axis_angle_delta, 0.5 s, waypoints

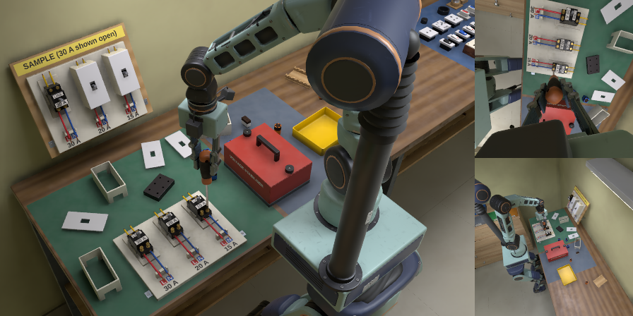R 325 182 1019, 0 0 -100, 91 42 0, 32. Base. Camera -399 664 1920, 55 -44 -71, -62 -79 1

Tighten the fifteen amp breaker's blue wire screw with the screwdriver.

position: -0.5 0.2 -0.3; rotation: 0.00 0.00 -1.00 67.3; gripper: 0.0
